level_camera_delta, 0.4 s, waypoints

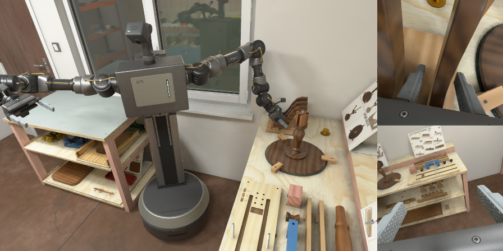R -628 422 837, 85 34 -40, -44 3 -90, 110. L 537 847 1306, 65 71 -27, -39 0 -92, 46. Base. Camera 907, -5 53 85, 100 9 0

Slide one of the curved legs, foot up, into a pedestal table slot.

R500500500 L500500500500500500460 B500500500
